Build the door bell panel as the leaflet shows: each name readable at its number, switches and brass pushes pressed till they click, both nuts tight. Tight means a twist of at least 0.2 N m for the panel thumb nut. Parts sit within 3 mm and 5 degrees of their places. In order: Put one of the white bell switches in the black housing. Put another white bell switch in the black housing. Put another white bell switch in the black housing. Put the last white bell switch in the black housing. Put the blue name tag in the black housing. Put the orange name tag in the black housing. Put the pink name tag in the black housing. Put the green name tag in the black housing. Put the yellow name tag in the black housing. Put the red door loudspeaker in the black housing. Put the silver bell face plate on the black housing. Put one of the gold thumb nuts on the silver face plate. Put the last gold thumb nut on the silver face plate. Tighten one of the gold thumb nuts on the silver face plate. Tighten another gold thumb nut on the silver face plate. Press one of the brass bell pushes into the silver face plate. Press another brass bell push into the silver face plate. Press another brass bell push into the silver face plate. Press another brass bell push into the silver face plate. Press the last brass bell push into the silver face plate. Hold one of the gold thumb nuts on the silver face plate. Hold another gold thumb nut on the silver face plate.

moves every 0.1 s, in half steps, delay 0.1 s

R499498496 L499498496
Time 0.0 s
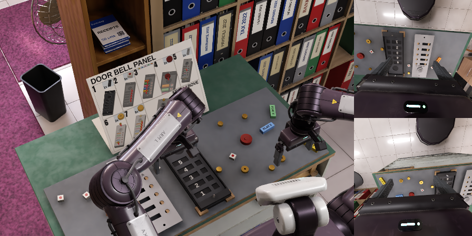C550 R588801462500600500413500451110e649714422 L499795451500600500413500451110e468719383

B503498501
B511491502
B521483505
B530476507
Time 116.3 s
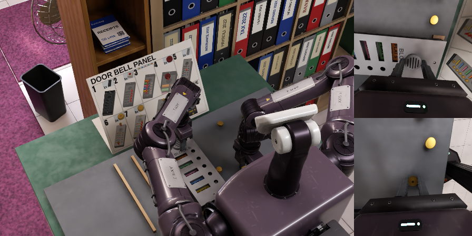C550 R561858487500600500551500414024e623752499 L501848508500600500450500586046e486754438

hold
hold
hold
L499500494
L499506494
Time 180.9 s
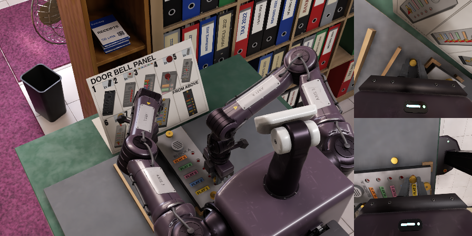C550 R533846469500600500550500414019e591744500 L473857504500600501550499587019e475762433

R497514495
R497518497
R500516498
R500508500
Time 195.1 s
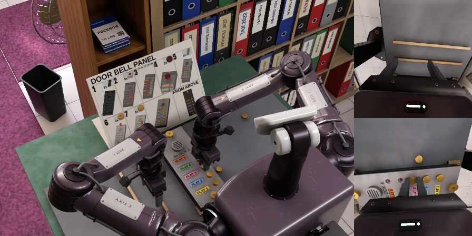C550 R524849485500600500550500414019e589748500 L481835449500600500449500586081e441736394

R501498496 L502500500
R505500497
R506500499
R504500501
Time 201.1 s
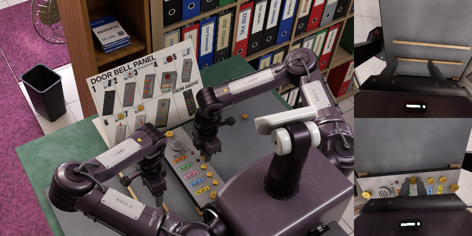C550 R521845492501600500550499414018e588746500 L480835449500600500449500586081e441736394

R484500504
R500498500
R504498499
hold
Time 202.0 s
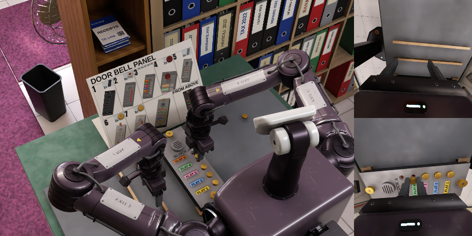C550 R519845493500600501550501414018e587747499 L481835449500600500449500586081e441736394

R504508499
R504516499
R504518499
R502516500
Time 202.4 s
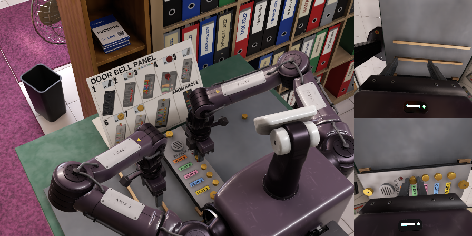C550 R519848493500600501550500414018e587748500 L481835449500600500449500586081e441736394

R502508501
R502500501
R500498500
R498498499
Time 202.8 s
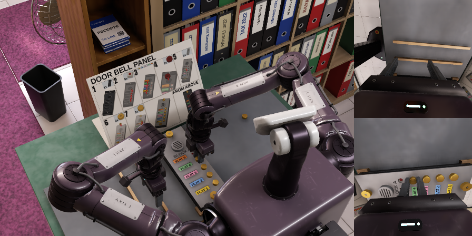C550 R519849493500600500550500414018e586749500 L481835449500600500449500586081e441736394

R499500496e489496497
R502500493
R505498495
R508498498
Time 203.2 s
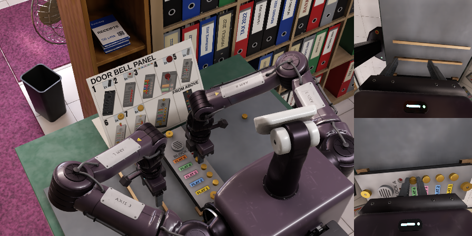C550 R519850493500600501550501414018e586748499 L480835449500600500449500586081e441736394

R506498500
R502500501
R502502500
R501502498
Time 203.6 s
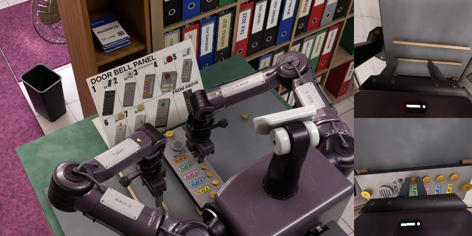C550 R519850493500600501550501414018e586748499 L481835449500600500449500586081e441736394

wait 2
R501508498
R501512498
R504514499
R504516499
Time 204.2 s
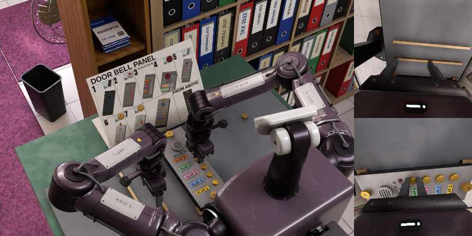C550 R519850493500600501550501414018e586749499 L481835449500600500449500586081e441736394

hold
hold
hold
R504516499500500500510
R504510499500500500509
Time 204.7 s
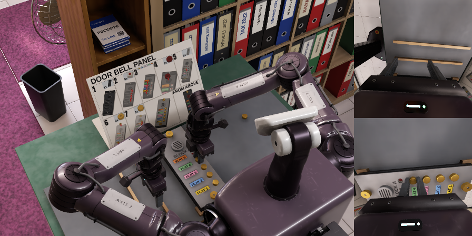C550 R519850493500600501550501414018e586749499 L481835449500600500449500586081e441736394

R504502499
hold
R501496498500500500500
hold
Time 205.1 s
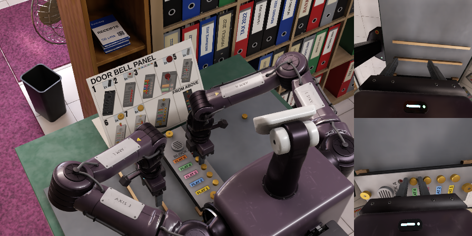C550 R519851494500600500550500414027e586749499 L480835449500600500449500586081e441736394

hold
hold
R502498500
R502492500
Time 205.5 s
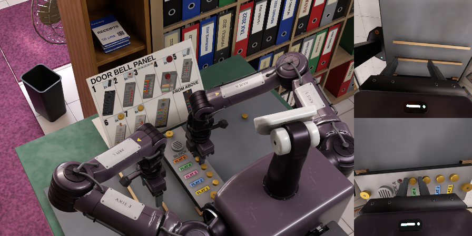C550 R519850493500600500550500414027e586749499 L481835449500600500449500586081e441736394

R502484500
R508480506
R517480516500500500506
R531484532
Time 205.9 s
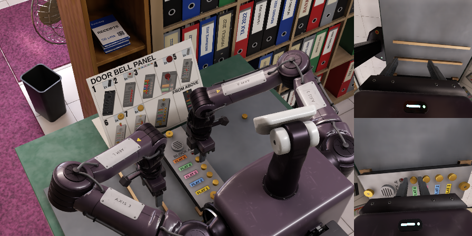C550 R521847495500600500550500414027e588747500 L481835449500600500449500586081e441736394

R545488548
R558494566e549490506
R567498578e550490504
R573498585e556492502
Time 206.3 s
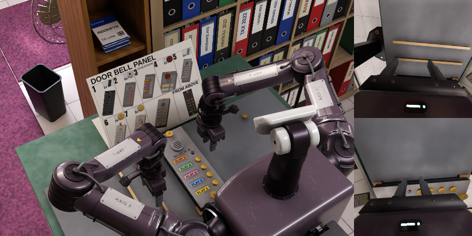C550 R535845512500600500550500414033e600744501 L481835449500600500449500586081e441736394

R576498588
R578498590
R576498588
R573498585
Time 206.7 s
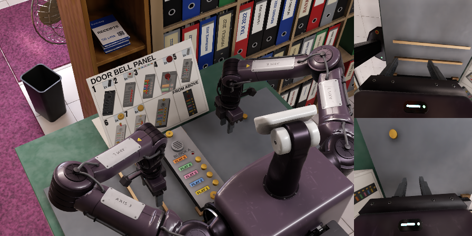C550 R550845530500600500550500414033e611744501 L481835449500600500449500586081e441736394

R567498578e514500499
R558498568e504498499
R547498554e504510501
R532498535e500516502
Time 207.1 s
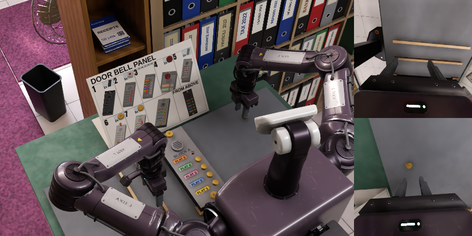C550 R563845545500600500550500414033e615745500 L481835449500600500449500586081e441736394

R521500519e494510501
R510498508e494508501
hold
hold
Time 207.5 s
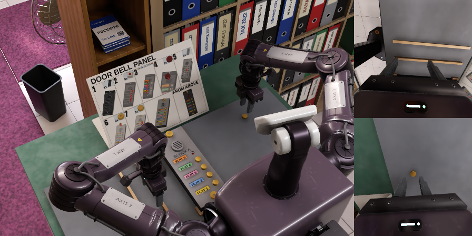C550 R566845549500600500550500414033e616746500 L481835449500600500449500586081e441736394

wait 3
R499498496
R497498495
hold
hold
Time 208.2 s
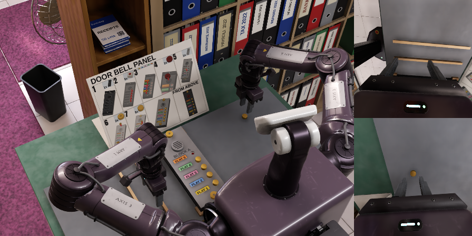C550 R565845548500600500550500414033e615746501 L481835449500600500449500586081e441736394

hold
R501510498
R503524497
R503532497
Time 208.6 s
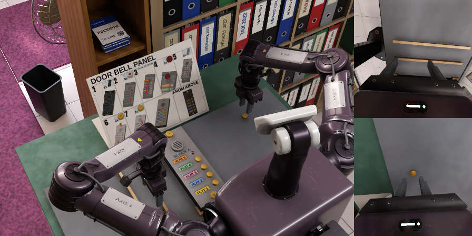C550 R565847548500600500550500414033e615748501 L481835449500600500449500586081e441736394

R501532498
R501534498
R500532498500500502467
R499520496
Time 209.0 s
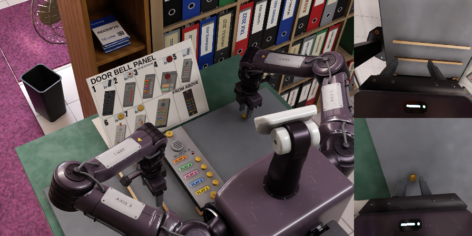C550 R566855548500600500550500414033e614752501 L481835449500600500449500586081e441736394

R499508496
hold
hold
hold
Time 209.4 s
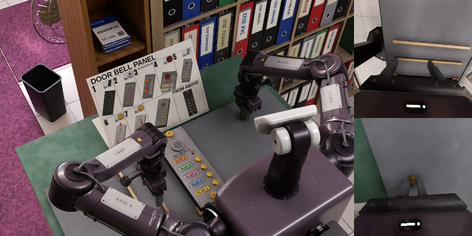C550 R566857548500600500550500414018e614753501 L481835449500600500449500586081e441736394

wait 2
R501480498
R499462496
R494450491
R485448481
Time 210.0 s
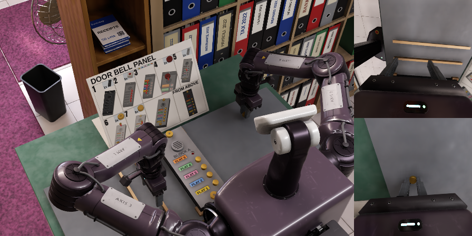C550 R565852548499600500550500414018e615749501 L481835449500600500449500586081e441736394

R469458467e487474499
R453472454e478482501
R438484441
R427496430
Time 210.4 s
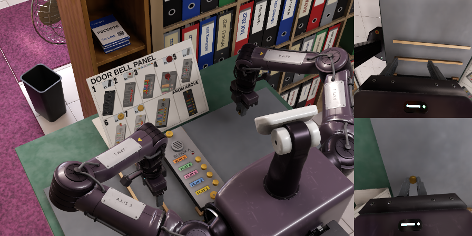C550 R557844540500600501550501413018e613745501 L481835449500600500449500586081e441736394

R421500423
R418498420
R416498418e432504501
R417500418e427502498
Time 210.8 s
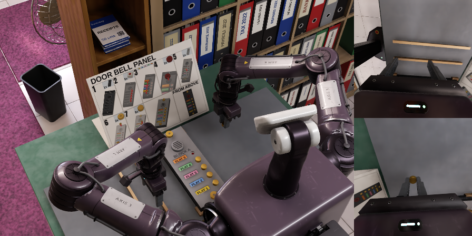C550 R539844524500600500550500414018e603746501 L481835449500600500449500586081e441736394

R421498423
R426500428
R437502437
R450504449
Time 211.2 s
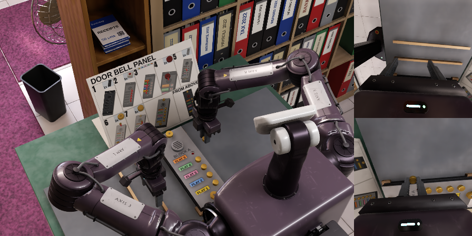C550 R521844508500600500550500414018e589748500 L481835449500600500449500586081e441736394

R466504465
R480504478
hold
hold
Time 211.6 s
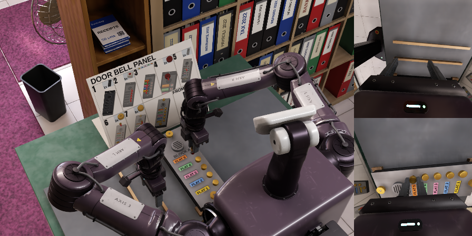C550 R514846501500600500550500414018e584749499 L480835449500600500449500586081e441736394

R502498500
R501498498
hold
hold
hold
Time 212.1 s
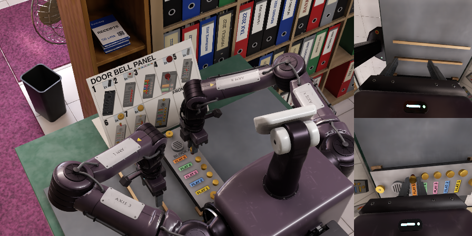C550 R514846501500600500550500414018e584749499 L481835449500600500449500586081e441736394

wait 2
R502506500
R502514501
R502516500
R502514500
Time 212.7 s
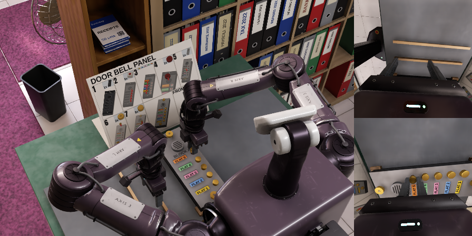C550 R514848501500600500550500414018e583751499 L481835449500600500449500586081e441736394

R502508501
hold
R502502501
R500502500
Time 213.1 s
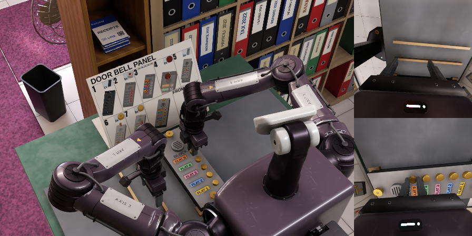C550 R514849501499600500550500414018e583751499 L481835449500600500449500586081e441736394

R501502496
R503502495
R505500497
R508498498
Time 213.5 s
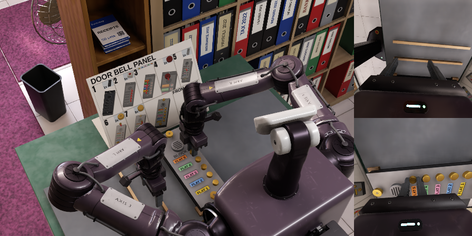C550 R514850501499600500550500414018e583752499 L480835449500600500449500586081e441736394

R506498500
R505500503
R502502501
R502502500501500498500
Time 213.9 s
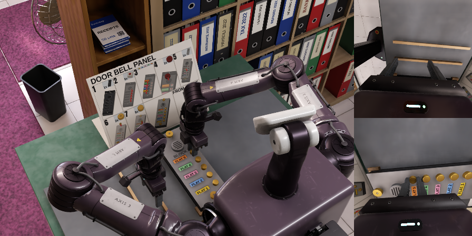C550 R514850501499600500550500414018e583752499 L480835449500600500449500586081e441736394

hold
hold
hold
R504508499
R504512499
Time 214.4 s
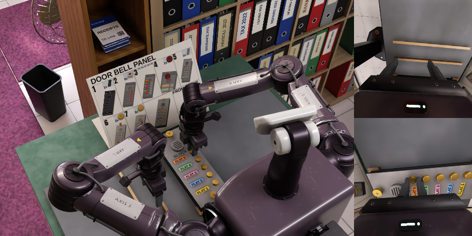C550 R514850501500600501550500414018e582752499 L481835449500600500449500586081e441736394

R504516499e494504500
R504516499e494504500
Re493510498
hold
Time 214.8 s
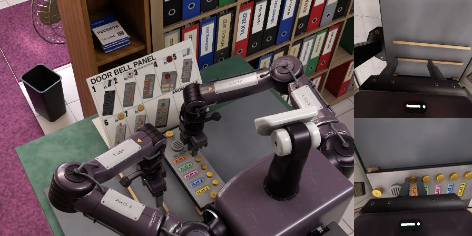C550 R514850501500600501550501414018e582751498 L481835449500600500449500586081e441736394

R504518499
R504516499500500500510
R504510499500500500509
R504502499
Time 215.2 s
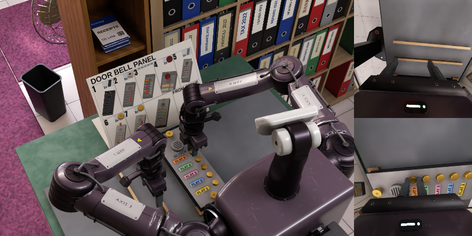C550 R514850501500600501550501414018e582752498 L481835449500600500449500586081e441736394

hold
hold
R503496497
hold
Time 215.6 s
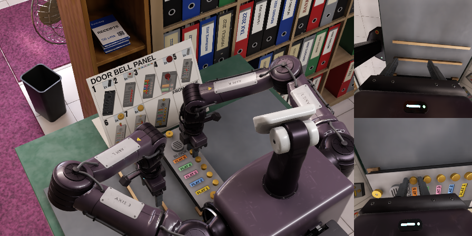C550 R514850501500600501550500414027e582752499 L480835449500600500449500586081e441736394

hold
R502496500
R502478500
R502458500
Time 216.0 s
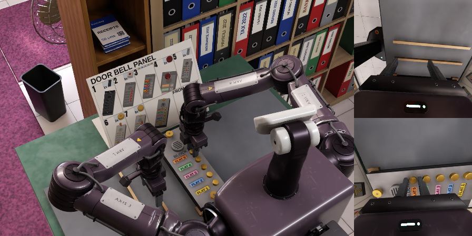C550 R514848501500600501550500414027e583751499 L480835449500600500449500586081e441736394

R509444502e506464499
R520442507500500500540e516448498
R537454517500500500540e529458501
R552470528500500500540e545476505
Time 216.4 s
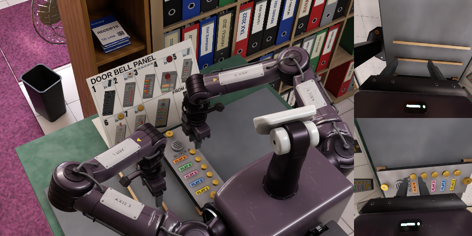C550 R518837503500600501550501414027e588741499 L481835449500600500449500586081e441736394

R567486539498500500540
R579494544500500500540
R584498547
R582500546
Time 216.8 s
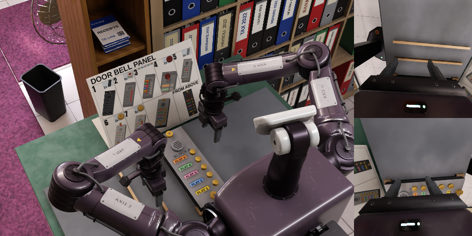C550 R535835513500600501550501414067e604740500 L481835449500600500449500586081e441736394

R571498538
R559498529e538496497
R540500519
R521500511
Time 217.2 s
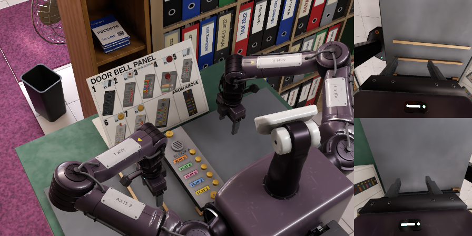C550 R548835520500600501551501414067e614739500 L481835449500600500449500586081e441736394

R510498506
hold
hold
hold
hold
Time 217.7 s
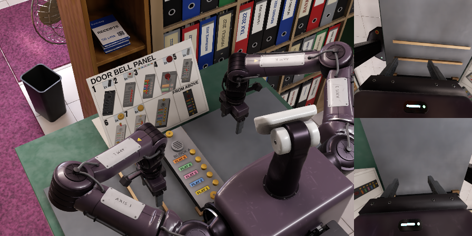C550 R549835521500600501550501414080e615739499 L481835449500600500449500586081e441736394

hold
R491500496500498500460 L512498499500498500460
R479500497 L527500501500496500500
R458500498500496500500 L551502506500494500500
R439500497500492500500 L575502510500490500500
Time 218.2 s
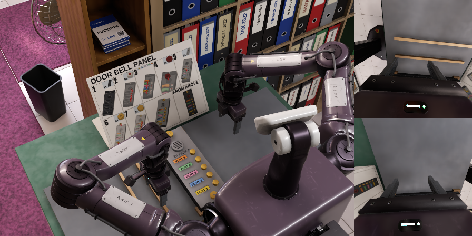C550 R542835521500600500553500415079e610740500 L489836450500600500446500584079e443736398

R421504497500488500500 L596508513500486500500
R404508497500488500500 L613514515500484500500e552514586
R394512496500486500500 L619518515502484500500e566518589
R392514496500486502500 L617522516502484500500e570524583
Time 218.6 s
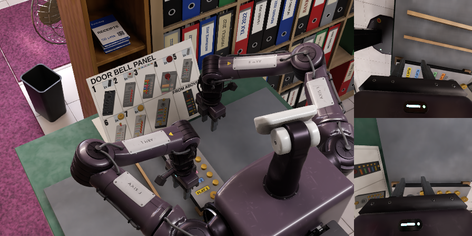C550 R520838521500600500561500421040e589742499 L514839454499600500436499577041e455739417

R393516494500486502500 L604522511500484498500e571528571
R400518494502486500500 L585520510500488498500
R415520497502488500500 L557516506502492500500
R429518497502492501500 L533510502502496500500
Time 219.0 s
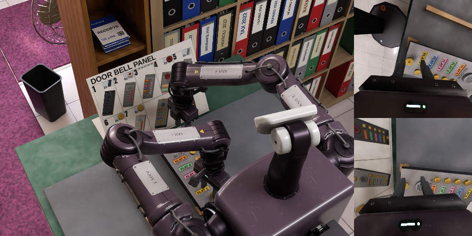C550 R499842521501600500569499427040e565748491 L530843457500600500430500571041e468745429

R453510495500494502500 L516514498
R474506496 L506520499
R491512498 L502524500
R500518498 L500524498500500500460
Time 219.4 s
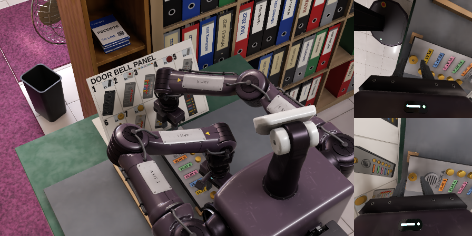C550 R493845521500600500570500429040e556752484 L531848457500600500430500571041e470748431

R504522499 L500518498
R503522497502500500460 L501510498
R503516497
R503510495
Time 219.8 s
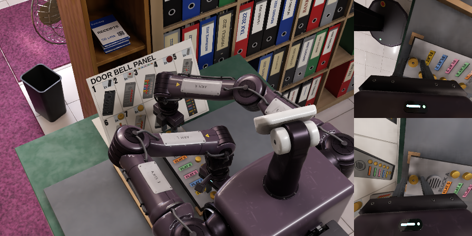C550 R493850521500600500570500429036e555756483 L531850457500600500430500571026e471750431

R503504495
hold
hold
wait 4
R502498500500508502500 L501498498500508500500
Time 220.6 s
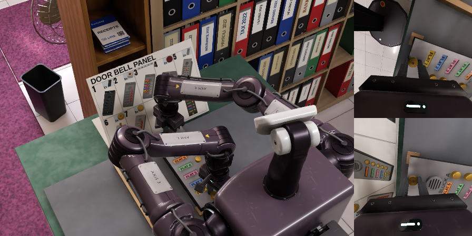C550 R493850521501600500570500429024e554756483 L531850457500600500430500571025e471750431

R502498500500516502500 L501498498500516500500
R501498498500522502500 L501498498500520500500
R503498497500498500500 L500498498500496500500
hold
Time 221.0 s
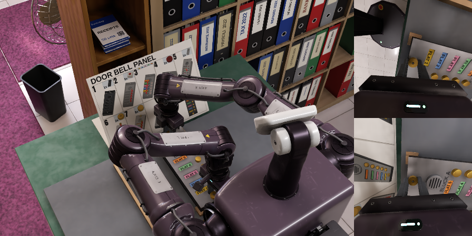C550 R493850521500600500565500424024e555756484 L531850457500600500437500578025e471749431

hold
hold
hold
R503498497500508500500
R503498497500516502500
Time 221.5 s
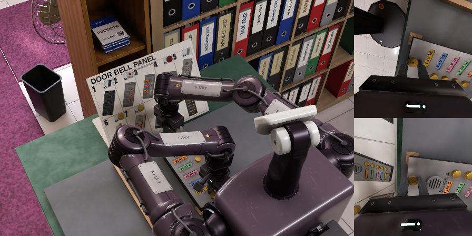C550 R493850521500600500566500425024e555757483 L531850457500600500434500575025e471749431

R503498495500524502500
R503498495500496500500 L500498498500500500500
hold
hold
